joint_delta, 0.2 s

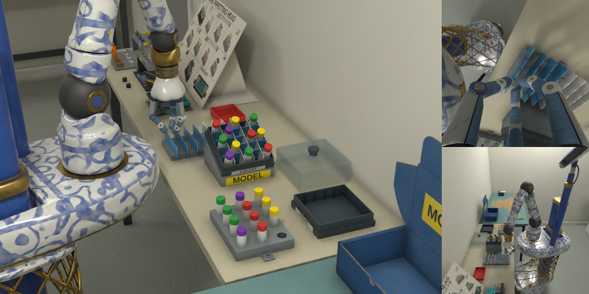R joints -4 15 18 139 -10 28 48, 336 106 81, 0 0 -100, 96 -29 0, 16, tips 0 -16 147, 14 8 146, -13 8 147. Torso joints 525. Base. Camera -450 -1193 818, 52 71 -47, 80 -60 -2

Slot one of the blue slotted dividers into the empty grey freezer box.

R493520491498487484509501t500500500i499500501m500500500 B500500500
